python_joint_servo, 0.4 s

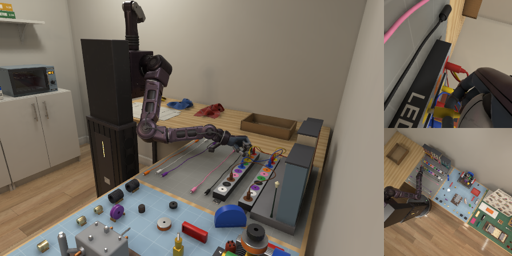R joints -36 12 63 107 16 -28 -46, 123 -635 47, -16 -87 -47, 97 -23 9, 1, tips 11 29 90, 16 46 91, 5 38 52, -9 37 47, -19 36 43. Torso joints 663. Base. Camera -732 -964 490, 75 56 -35, 61 -79 3
arm.servo_j([-0.629, 0.207, 1.103, 1.870, 0.281, -0.482, -0.801])
arm.gripper.move(0.001)
arm.move_thumb(0.011, 0.029, 0.090)
arm.move_index(0.016, 0.046, 0.091)
arm.move_middle(0.005, 0.038, 0.052)
arm.move_ring(-0.009, 0.037, 0.047)
arm.move_little(-0.019, 0.036, 0.043)
torso.move(0.663)
base.move(0.000, 0.000, 0.000)

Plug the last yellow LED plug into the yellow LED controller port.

arm.servo_j([-0.636, 0.203, 1.101, 1.861, 0.286, -0.468, -0.802])
arm.gripper.move(0.000)
arm.move_thumb(0.017, 0.046, 0.080)
arm.move_index(0.019, 0.030, 0.080)
arm.move_ring(-0.009, 0.036, 0.047)
arm.move_little(-0.018, 0.036, 0.043)
